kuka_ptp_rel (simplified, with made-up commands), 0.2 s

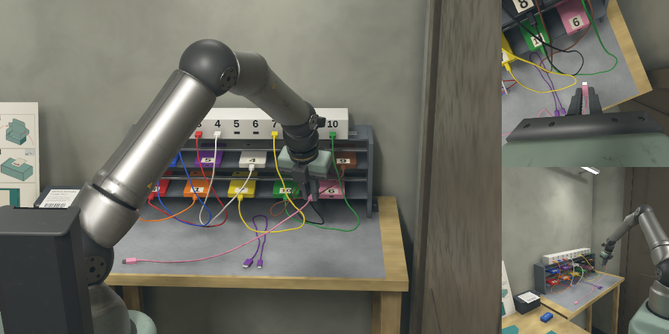R joints 50 41 19 89 -12 33 -10, 574 -368 158, 32 -11 -94, -32 -95 0, 11. Torso joints 588. Camera -1127 -411 978, 91 9 -40, 9 -100 -3

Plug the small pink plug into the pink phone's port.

PTP_REL {A1 3.88, A2 7.93, A3 5.99, A4 -12.57, A5 -1.07, A6 8.45, A7 -15.51}
GRIP(0.0)
